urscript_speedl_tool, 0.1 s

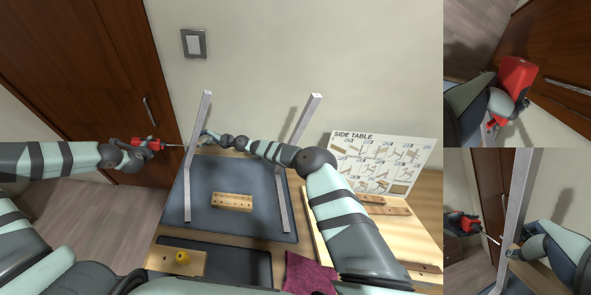R -106 484 464, -86 48 -19, -36 -29 89, 32, tips 10 25 106, 17 72 106, 2 67 108, -11 77 102. L -305 459 461, 15 -2 99, 37 -93 -8, 11, tips 18 -26 101, 18 -51 104, 3 -46 101, -10 -54 101. Base. Head 6 48. Camera 700, 0 74 67, 100 0 0

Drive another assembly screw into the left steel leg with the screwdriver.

speedl(in_tool([-0.001, 0.001, 0.006, 0.00, 0.00, 0.00]), a=5) # right
rq_move(202) # right
set_thumb([0.025, 0.000, 0.000]) # right
set_index([0.000, 0.000, 0.000]) # right
set_middle([0.000, 0.000, 0.000]) # right
set_ring([0.000, 0.000, 0.000]) # right
speedl(in_tool([0.000, 0.000, 0.000, 0.00, 0.00, 0.00]), a=5) # left
rq_move(255) # left
set_thumb([0.000, 0.000, 0.000]) # left
set_index([0.000, 0.000, 0.000]) # left
set_middle([0.000, 0.000, 0.000]) # left
set_ring([0.000, 0.000, 0.000]) # left
set_base([0.000, 0.000, 0.00])
set_head([0.00, 0.00])
